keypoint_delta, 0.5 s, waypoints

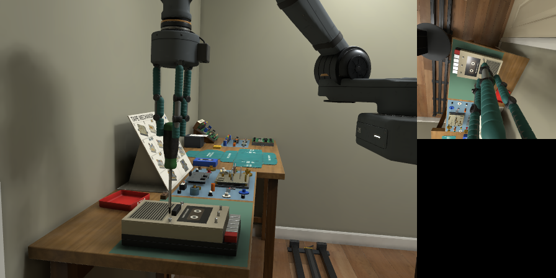R -74 81 729, -1 100 -4, -65 -4 -76, 39. Base. Camera 350, 0 13 99, 100 -3 0

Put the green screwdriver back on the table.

R397485624455498499476496550 B500500500
